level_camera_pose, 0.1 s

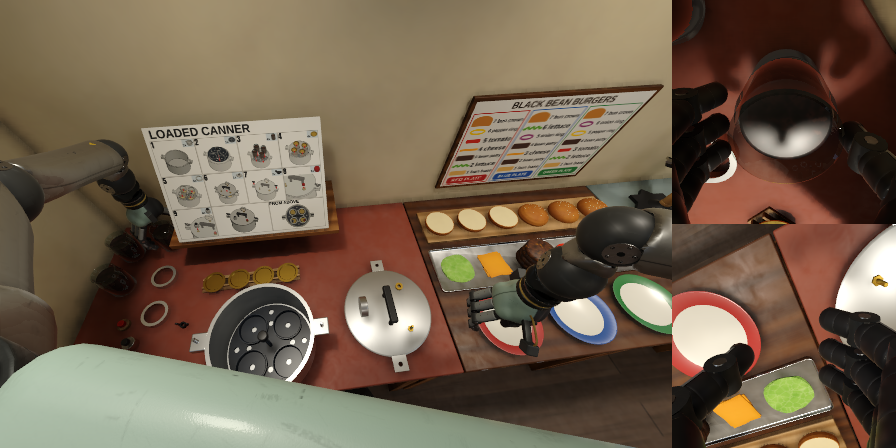R 341 577 174, 0 100 1, -98 -1 22, 45, tips 0 -30 145, 23 32 147, 0 32 147, -23 33 147. L -555 688 481, -1 100 -1, 63 1 77, 77, tips 0 48 145, 23 -46 147, 0 -46 147, -23 -46 147. Base. Camera 1586, 0 80 60, 100 0 0
R585644294500600501402499522045t500500500i500500500m500500500r500500500 L361672370499600499563501577077t500500500i500500500m500500500r500500500 B500500500

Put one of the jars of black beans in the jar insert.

R585644293500600501402499522045m500500499r500501500 L361672370499600499563501577057t500490500i500512500m500512500r500512500
